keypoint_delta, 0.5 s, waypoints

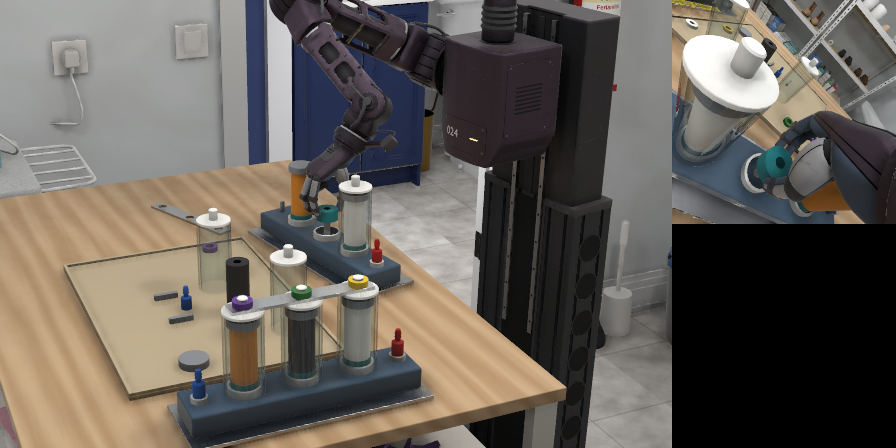R -10 748 1883, 0 100 1, -89 0 -46, 33, tips 12 15 104, 20 61 105, 5 61 105, -8 36 47, -18 35 43. Base. Camera 847, 0 38 92, 100 -1 0

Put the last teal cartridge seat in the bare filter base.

R500513500486500494513500508t502511498i499496499m500494498r500499500l500500500 B500500500
